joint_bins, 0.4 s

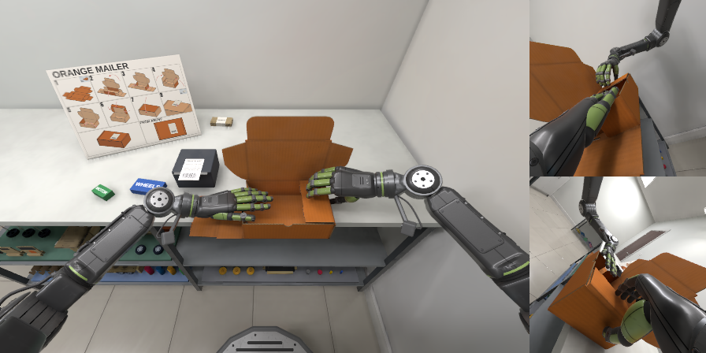R joints 25 51 -28 104 109 -55 -77, 456 -156 872, 34 44 -83, -1 88 47, 60, tips 15 10 124, 21 85 126, 4 84 125, -12 84 121, -28 86 109. L joints 24 39 -37 99 103 -54 -58, 414 60 806, -1 -54 -84, -22 82 -52, 29, tips 56 -104 74, 26 -142 99, 4 -153 102, -17 -145 97, -40 -121 86. Torso joints 368. Base. Head 0 47. Camera 99 0 1337, 68 0 -73, 0 -100 0

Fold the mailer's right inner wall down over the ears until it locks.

161 126 93 138 75 113 177 147 128 130 128 129 130 128 128 125 128 128 123 128 128 123 128 128 128 128 128 128 128 128 78 129 129 128 128 128 128 128 128 128 128 128 128 128 126 127 128 128 128 128 128 128
